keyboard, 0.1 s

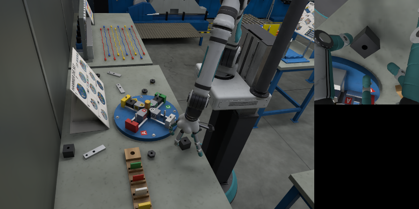R 183 766 732, -7 99 14, -95 -2 -30, 85, tips 0 -50 147, 112 -36 130, 30 41 147, -30 41 147, -112 -36 130. Base. Camera 835, 5 62 78, 100 -8 0

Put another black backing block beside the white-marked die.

> f9
